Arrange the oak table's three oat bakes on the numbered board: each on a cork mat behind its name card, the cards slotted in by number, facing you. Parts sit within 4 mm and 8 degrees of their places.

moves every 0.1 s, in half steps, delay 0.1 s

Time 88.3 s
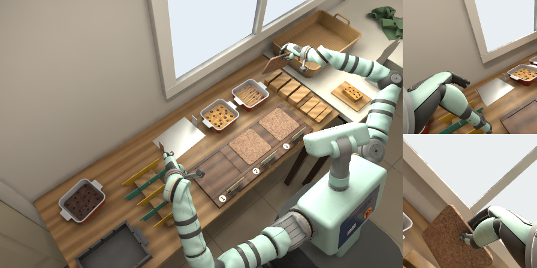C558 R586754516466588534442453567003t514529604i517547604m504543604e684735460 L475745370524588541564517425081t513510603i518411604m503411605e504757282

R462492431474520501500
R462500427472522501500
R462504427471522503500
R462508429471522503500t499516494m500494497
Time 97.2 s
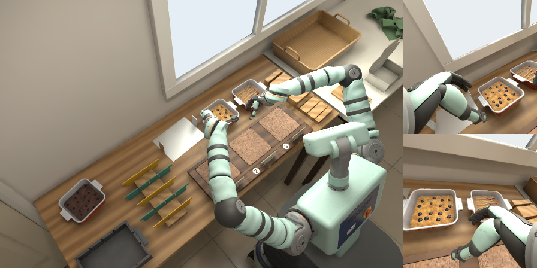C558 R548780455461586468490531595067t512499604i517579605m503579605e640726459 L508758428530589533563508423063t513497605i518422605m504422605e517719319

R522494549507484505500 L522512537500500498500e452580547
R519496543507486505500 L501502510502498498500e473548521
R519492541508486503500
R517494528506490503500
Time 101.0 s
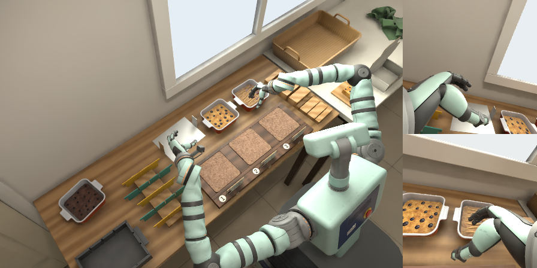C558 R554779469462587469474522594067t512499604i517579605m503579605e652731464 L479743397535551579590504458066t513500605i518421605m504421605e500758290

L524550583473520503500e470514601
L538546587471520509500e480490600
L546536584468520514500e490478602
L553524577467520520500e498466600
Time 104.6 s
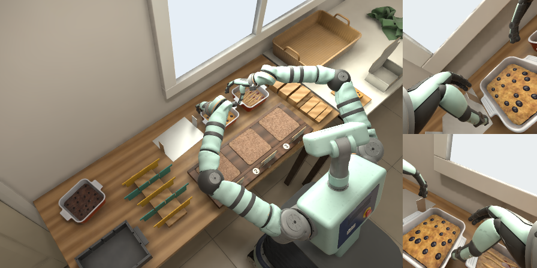C558 R529776473467589469432500573067t512499604i517579605m503579605e635738464 L499776445504600503568500426066t513500605i518421605m504421605e504741352

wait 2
R502498498
hold
R502498498500498500500
R502496498
hold
Lt500501500i500499500
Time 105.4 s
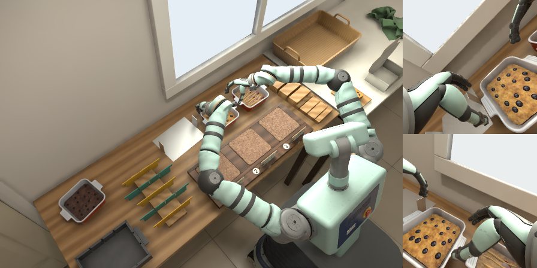C558 R529776473467589469432500573067t512499604i517579605m503579605e635739464 L499776446504600503568500426066t513500605i518421605m504421605e504742352

Lt500503500i499497500m500511498
Lt500506500i497493500m500528487
Lt500508499i496492499m501539468
Lt500507498i496494498m502529463
Lm501515473
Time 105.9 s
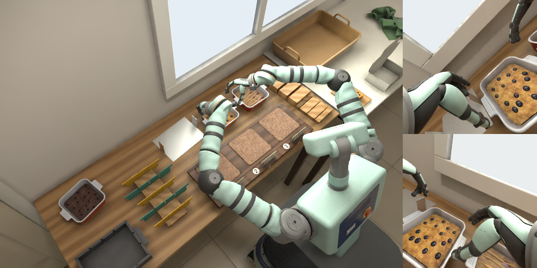C558 R530776473467589469432500573067t512499604i517579605m503579605e635739464 L499776446504600503568500426064t513505605i516415605m503440599e504742352

hold
Lm500502494
Lt500501500
hold
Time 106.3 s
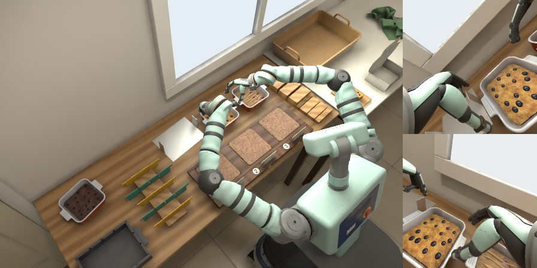C558 R530776473467589469432500573067t512499604i517579605m503579605e635739464 L499776446504600503568500426058t513510603i513415605m505463565e504742352

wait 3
Rm500498500
Rt500498500i499503500m500486497
Rt500494500i497507500m501469485
Rt500492499i496508498m501461466
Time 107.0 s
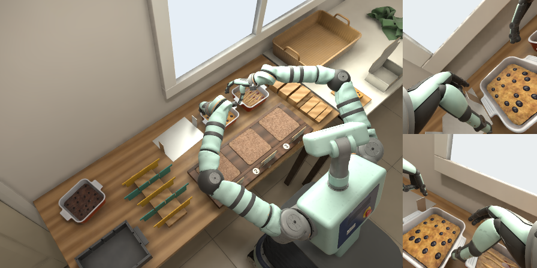C558 R530776473467589469432500573066t512499604i517580605m503576605e635739464 L499776446504600503568500426059t513511603i513415605m505464563e504742352

Rt500493499i496506499m502472462
Rm501487472
hold
Rm500499496
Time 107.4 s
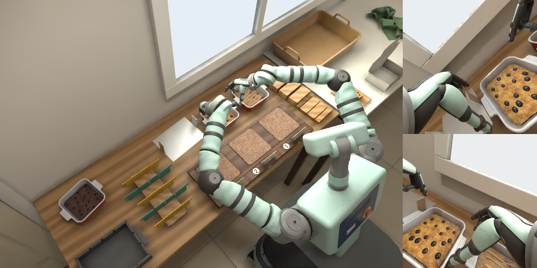C558 R530776473467589469432500573060t512490603i513589604m505537567e635739464 L499776446504600503568500426059t513511603i513414605m505464563e504742352

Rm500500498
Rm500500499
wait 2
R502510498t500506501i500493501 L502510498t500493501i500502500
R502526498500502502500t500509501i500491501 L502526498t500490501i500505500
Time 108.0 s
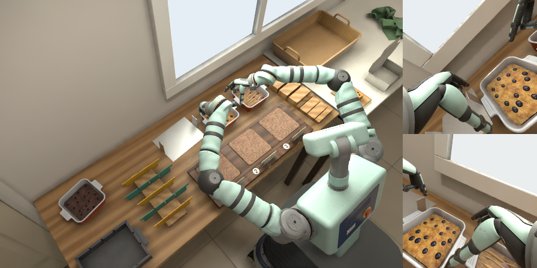C558 R530776473467589469432500573060t512490603i513589604m505537562e635739464 L499776446504600503568500426059t513511603i513414605m505464563e504742352

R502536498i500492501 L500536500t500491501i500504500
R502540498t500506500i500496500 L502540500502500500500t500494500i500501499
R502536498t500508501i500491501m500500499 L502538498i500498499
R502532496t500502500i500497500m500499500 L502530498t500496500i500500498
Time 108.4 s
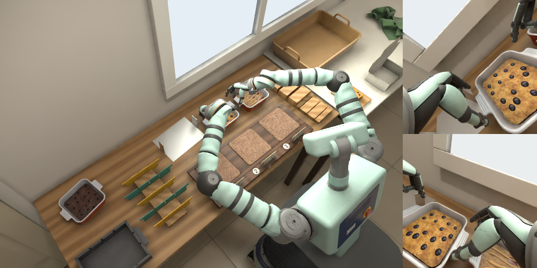C558 R530784473466589469432500573046t512499604i513579605m505537562e636742466 L499784446504600504568500426046t513501604i513422607m505464563e502745352

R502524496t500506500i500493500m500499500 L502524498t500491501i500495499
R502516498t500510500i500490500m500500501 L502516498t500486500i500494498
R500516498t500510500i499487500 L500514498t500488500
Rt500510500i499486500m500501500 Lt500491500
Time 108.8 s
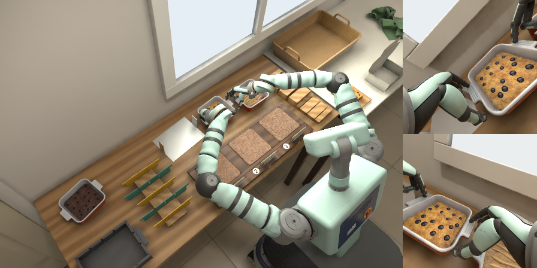C558 R530788473465589470432498573038t513506605i514577605m505536562e636744466 L500788446503600505568502426041t513493605i512415605m505464563e501748352

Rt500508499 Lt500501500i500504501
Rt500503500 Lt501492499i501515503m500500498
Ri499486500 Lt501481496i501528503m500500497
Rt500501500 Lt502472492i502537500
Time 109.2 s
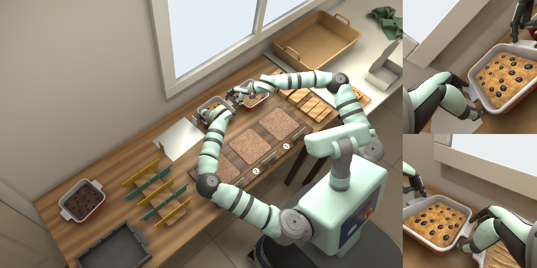C558 R530788473464589471432497573027t513516604i514575605m505537562e635745466 L500789446502600506568503426034t513486604i512415605m505464563e501748352

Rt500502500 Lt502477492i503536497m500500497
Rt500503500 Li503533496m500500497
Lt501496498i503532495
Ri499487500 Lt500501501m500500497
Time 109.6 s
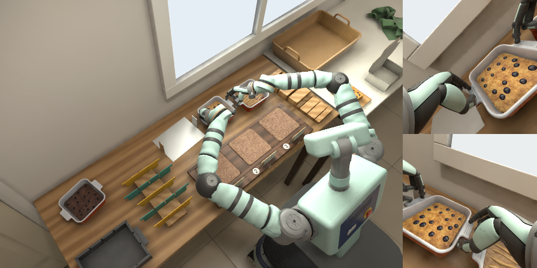C558 R529788474464589471432497573025t513517605i514574605m505537562e635744466 L499788446502600506568504427000t515459597i513430607m505463559e501748352

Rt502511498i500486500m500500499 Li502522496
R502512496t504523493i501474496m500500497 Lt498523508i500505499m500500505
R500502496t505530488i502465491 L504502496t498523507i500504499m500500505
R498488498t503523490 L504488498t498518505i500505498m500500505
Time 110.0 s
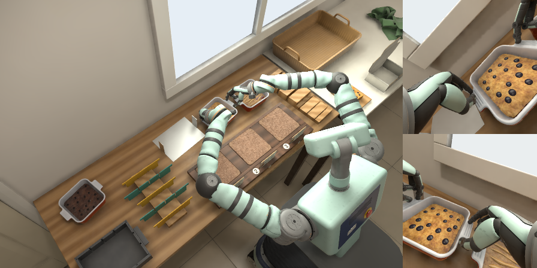C558 R530788474464589471432497573014t513526603i515570606m505537561e636744467 L499788446502600506568503427000t515463599i513438606m505464557e501748352

R491476505496498496500t500503499i500491498 L498478504494498497500t498520503i500500499
R488468513496498496500t498478507i498517504m500500502 L495472507494498497500t499524501i500492500
R488476515496498496500t498465507i497529504m500500503 L495474509496498498500t500520500i500483500
R488486513498496496500t499463505i498528502 L495484507498496498500i500484501
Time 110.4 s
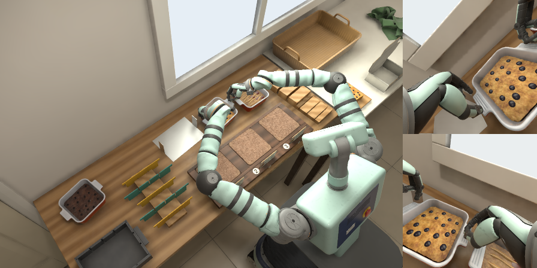C558 R527785475468589468431501573000t514537599i515550603m505537560e633743465 L498785447504600502568499427023t513487605i513438605m505464562e503746354

R493494507 L498494504t500506500i500490500e509496513
hold
hold
hold
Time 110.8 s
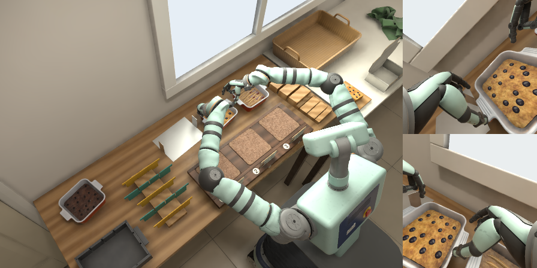C558 R526783477470589467430503572042t513502605i513578605m505537562e630744464 L497783449505600502570497428044t513500604i513422605m505464562e504744356

hold
hold
R500500498 L500500500
R500500498
L500500498
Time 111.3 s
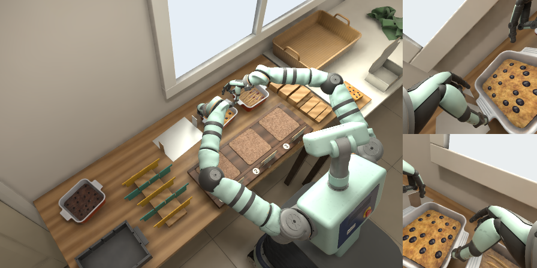C558 R526783477470589467430503572045t513500604i513578605m505537562e630744464 L497783449505600502570498428044t513500605i513422605m505464562e504745356

hold
hold
hold
R504502496500496502500 L507500493500494500500
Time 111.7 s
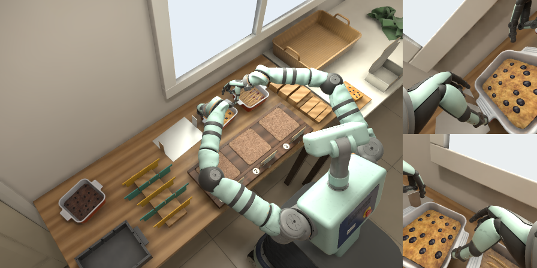C558 R525783477470589467430503572045t513500604i513578605m505537562e630744464 L497784449505600502570498428044t513500605i513422605m505464562e504745356

R506508497502490504500 L514506488502490502500
R506516497502490504500 L514514488502490502500
R504524496502494502500 L509524489502494502500
R502526498502496502500 L505526493
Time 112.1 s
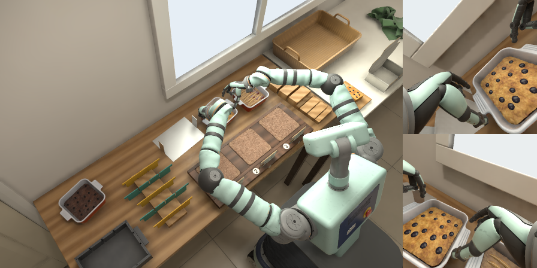C558 R526786477470589466426501567045t513500604i513578605m505537562e631746465 L499786447504600503574499433044t513500605i513422605m505464562e504744355

R502522498 L502522496500498500500
R502512496500500500500 L502510498
hold
hold
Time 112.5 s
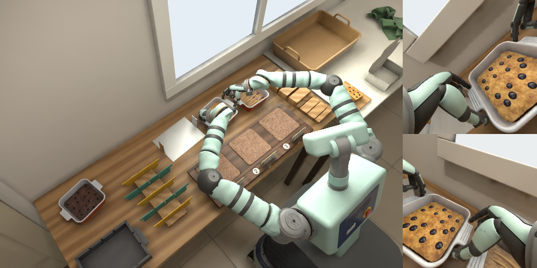C558 R526791477470589466425500567045t513500604i513578605m505537562e632749466 L499790446503600503575500434044t513500605i513422605m505464562e503746354

Rt499504500i499495500 L502498498t500498500i500503500
Rt500509500i500489500 Lt500492500i500509500
Rt500513500i500485500 Lt500489500i500512500
Rt500512500i500487500 Lt500489500i500512500
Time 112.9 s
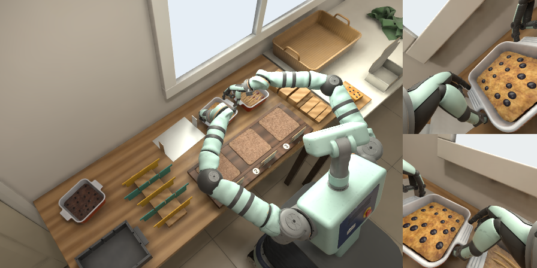C558 R526791477470589466425500567036t513505604i513571605m505537562e632749466 L499791446503600503575500434038t513496605i513427605m505464562e503746354

Rt500505500i500495500 Lt500491500i500507500
Rt500509500i501489499m500500499 Lt500502500i500501500
Rt502521497i503477495m500500497 Lt500490499i501512498m500500499
Rt503532493i504468490 Lt502477496i503524494m500500497
Rm500500497 Lt503467492i504532490
Rt502534491i503467489m500500497 Li504530491m500500497
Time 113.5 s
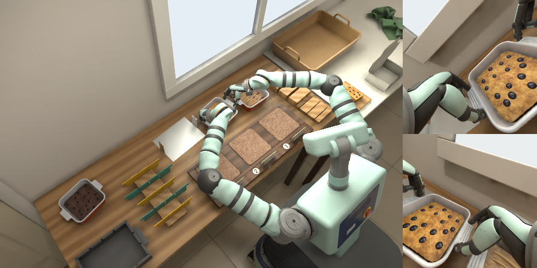C558 R526791477470589466425500567029t513509605i514565605m505537560e632749466 L499791447503600503575500434030t513491605i513434605m505464561e503746355

Lt503466491i504533489m500500497
Rm500500497
Lm500500497
R499492492 L502494498
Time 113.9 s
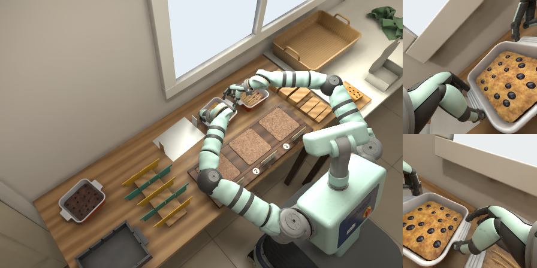C558 R527791478470589466427501568028t517510605i524565606m505537557e632749466 L499791446503600503575500434029t512492605i511436605m505464557e503746354

R501478490t499533491i493466488m500500498 L504480498
R503460490 L504462498i505531490m500500498
R509448491t502533491m500500498 L508448499
R517444494 L515442496
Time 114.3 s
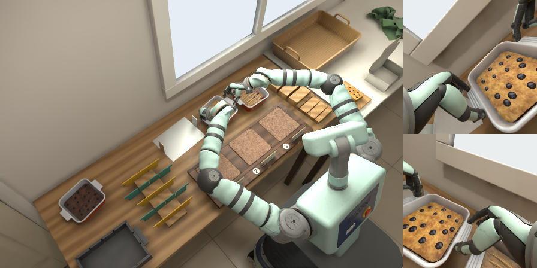C558 R526786477470589466426501567028t513510605i515566606m505537554e632747466 L499786447504600503575500434029t513491605i512436605m505464554e503745354

R531442494500500500500 L527442493500502500500i505532489m500499499
R545446491500502500500 L541448493
R558458489500502500500i503467489m500501499 L553456492500502500500
R564466487500504500500 L565464492500506500500
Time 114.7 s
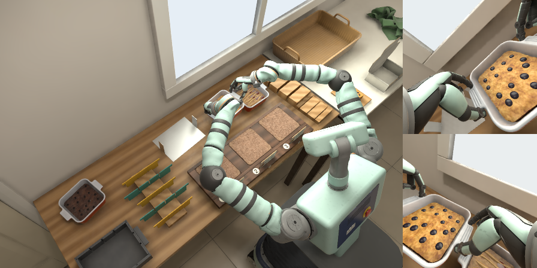C558 R534775476470589467426500568029t513509605i513564605m505537554e638741466 L506775445504600503575500433029t516491605i524436606m505463553e506739354

R572474486500504500500t506535491i504470490 L576474491
R578480485500504500500e570484500 L580482489500508500500
R584488484498504500500 L584486488t500466491i492533488
R586492484498506500500 L588490486500508500500
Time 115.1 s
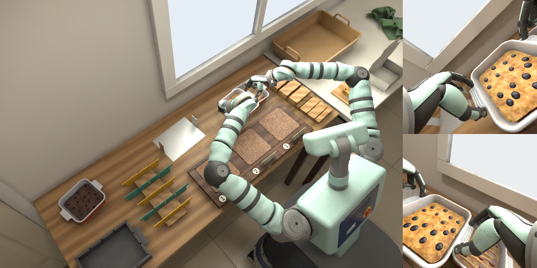C558 R551771473468589468428500570030t512508605i511563605m505538553e654737467 L521771444503600503573500432029t517491605i525436606m505463553e509733355

R588494484 L588494486500510500500t502466491
R592496485500506498500 L584496486500508498500t506466491i502533489
R590498486500506498500 L582496486500506498500
R586498486498506498500 L578496485500504500500
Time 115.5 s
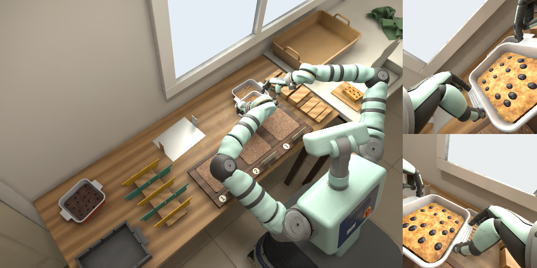C558 R570771470467589469431499572030t514508605i511563605m505538553e673737465 L541771442504600503569500428029t514490605i514435606m505463553e514729359

R580500485498506498500 L574500487500504500500
R576502485 L572504488
R572508486500504500500 L566508488500504498500
R566514488500506500500t504535491 L560512489
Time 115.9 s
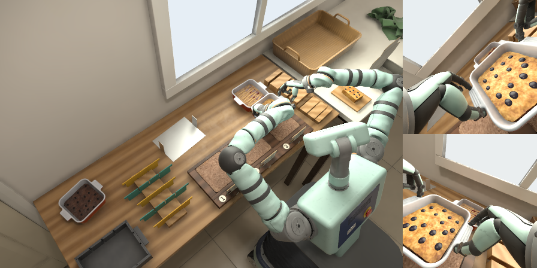C558 R587772467466589469433500574030t513508605i512563605m505538553e691740459 L557772439503600503567500426029t516491605i516435606m505463553e521724363

R556520488 L552518490500502500500
R545526491500504498500 L543524491500502500500
R529526495 L527526493
R515522496 L511522493
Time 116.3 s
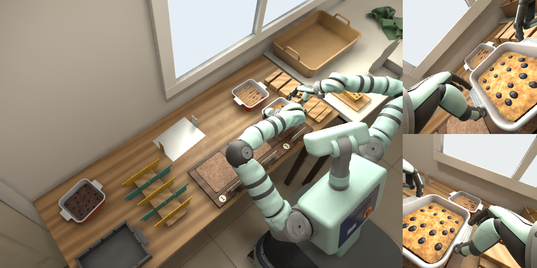C558 R598777466465589470435500576030t513508605i512564605m505538553e703744452 L567777438503600503565500424029t516491605i517435606m505463553e526723368

R504510496 L503510494
hold
L498494496500502500500
hold
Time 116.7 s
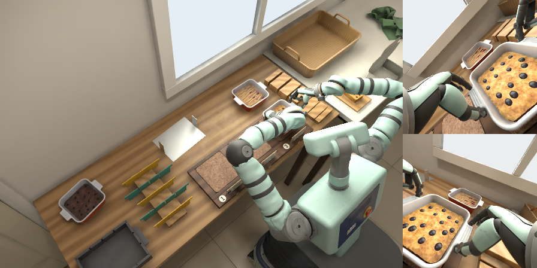C558 R600781465466589470435500576030t513508605i512564605m505538553e705745451 L569781438504600503565500424029t516491605i517435606m505463553e527724369

hold
R499498494504502500500 L496502496504500498500
R497504492506504501500 L493510493506502499500
R497504492 L493510491504502500500
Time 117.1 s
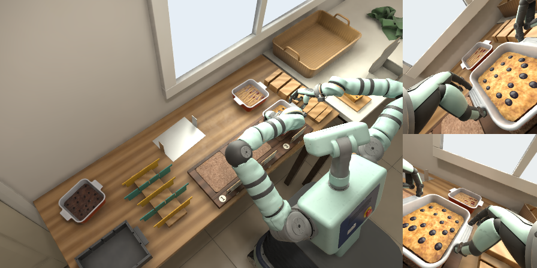C558 R600782465465589472435499576030t513508605i512564605m505538553e705745451 L568782438504600505564501423029t516491605i517435606m505463553e526725369

R499504494502502500500 L497508494504500500500
R500504496 L500506496
R502504498502500500500t502527495i503476493 L500504496t502474495i500527492
Rt501510500i501492499 Lt501491500i499509499
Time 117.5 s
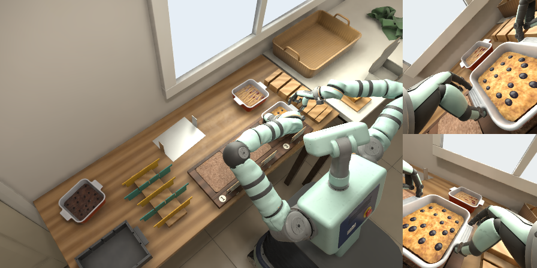C558 R599784464465590474436498577030t513508605i512564605m505538553e704745452 L568784438504600507564503423029t516491605i517435606m505463553e524726369

Rt500499500i500501500 Lt500501500i500499500
Rt500499500i500501500 Lt500501500i500499500
Rt500498500i500502500 Lt500501500i501498500
Rt500498500i500502500 Lt500502500i501498500
Rt500496500i500506500m500500501 Lt499505499i500495500m500500501
